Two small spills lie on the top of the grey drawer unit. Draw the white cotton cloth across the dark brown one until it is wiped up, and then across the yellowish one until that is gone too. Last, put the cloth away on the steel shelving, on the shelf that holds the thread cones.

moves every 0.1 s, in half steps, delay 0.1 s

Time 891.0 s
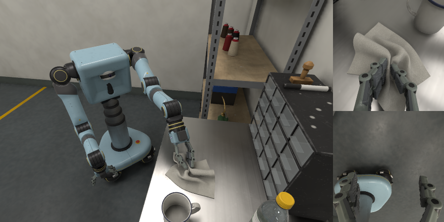C538 R406724389492599512416499445104e367683447 L514644352524572435406501467008e475617464

L534504515500496500500
L559506525502494501500
L567504529502492501500
L570504531500492500500
L567504529500492500500
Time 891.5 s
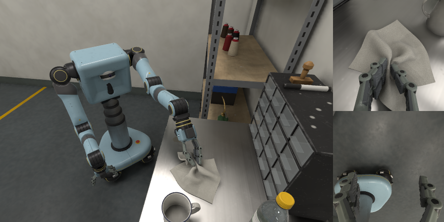C538 R406724389492599512416500445104e367683447 L527644358527572436408500462007e481618466

L556504523500492500500
L539504516
L502504501501500498500
L468504489503504500500
L442504479502506501500
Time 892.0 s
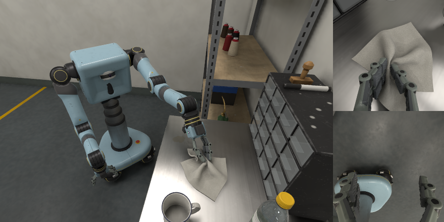C538 R406724389492599512416499445104e367683447 L532644360529572437408501460008e483617467

L432504473500508500500
L430504472500510500500
L432506473500510503500
L444504477500508503500
L461504484500506500500
